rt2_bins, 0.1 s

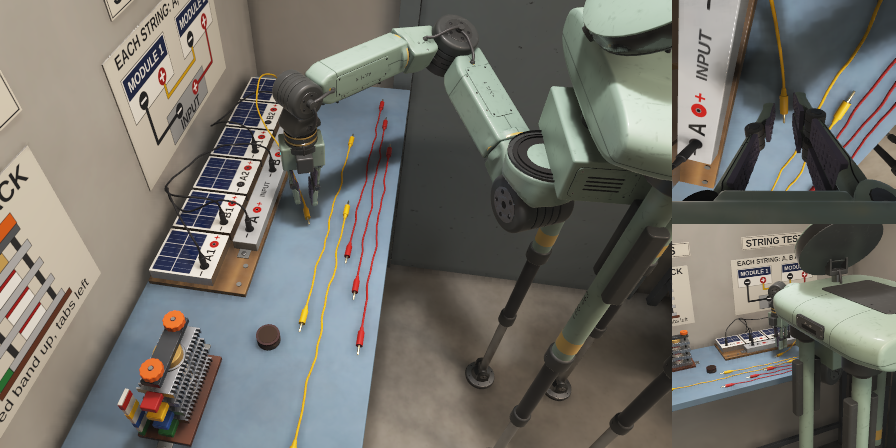R 660 -61 57, 0 0 -100, -95 -31 0, 20. Camera 499 699 806, 8 -67 -74, -99 -12 -1

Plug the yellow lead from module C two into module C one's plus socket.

0 128 127 125 128 128 128 212
